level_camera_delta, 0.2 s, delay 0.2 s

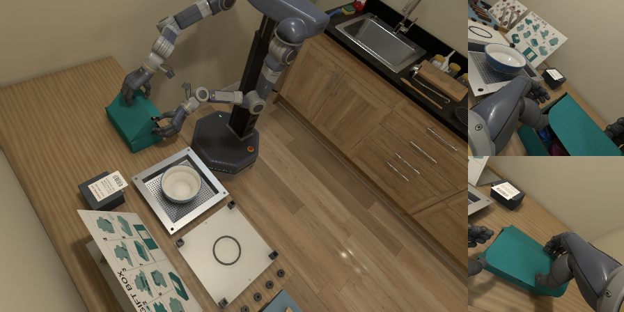R -222 869 810, -5 100 -5, -77 -7 -63, 51, tips 15 14 124, 21 80 126, 4 80 126, -12 81 122, -27 82 109. L -141 914 718, -91 34 -21, -23 0 97, 29, tips 15 -23 124, 21 -67 125, 4 -68 125, -13 -68 122, -27 -70 109. Base. Camera 1814, 17 82 55, 98 -21 0

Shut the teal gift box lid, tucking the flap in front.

R497505501496500505499t501501501i500501499m500500500r500500500l500500500 L539485509498502500498t501499501i500500500r500500500l500500500 B500500500
